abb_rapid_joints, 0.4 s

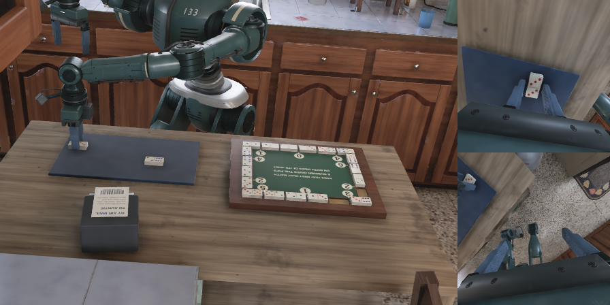R joints 120 53 -97 119 -66 97 -114, 364 -203 1063, 0 0 -100, 0 -100 0, 110. L joints 91 5 -99 61 -85 82 0, 542 -1 879, 0 0 -100, -83 -55 0, 35. Torso joints 351. Base. Camera 1454 1059 1647, -74 -46 -50, -56 83 7
T_ROB_R: MoveAbsJ [120.2,53.3,-96.5,118.5,-65.7,97.0,-114.4], vmax, fine, tool0;
T_ROB_R: g_MoveTo 110.0;
T_ROB_L: MoveAbsJ [90.7,4.7,-99.4,61.4,-84.9,82.1,-0.2], vmax, fine, tool0;
T_ROB_L: g_MoveTo 34.9;
Set_torso [351.5];
Set_base [0.0,0.0,0.0];

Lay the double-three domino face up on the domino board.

T_ROB_L: MoveAbsJ [90.5,4.7,-99.5,61.4,-85.0,81.9,-0.2], vmax, fine, tool0;
T_ROB_L: g_MoveTo 14.9;
